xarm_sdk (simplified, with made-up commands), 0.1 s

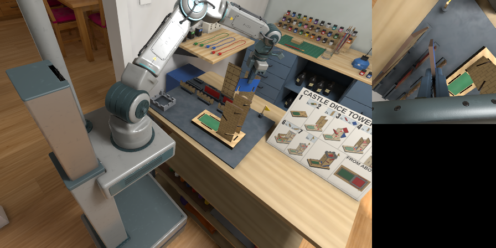R 654 -100 224, -1 8 -100, -59 -81 -6, 5. Base. Camera -187 -489 754, 52 48 -71, 73 -67 9
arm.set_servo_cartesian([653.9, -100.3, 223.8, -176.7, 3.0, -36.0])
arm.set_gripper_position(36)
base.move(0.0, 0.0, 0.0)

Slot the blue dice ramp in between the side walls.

arm.set_servo_cartesian([654.9, -153.4, 211.7, -167.3, 7.1, -23.2])
arm.set_gripper_position(2)
base.move(0.1, 0.0, 0.0)
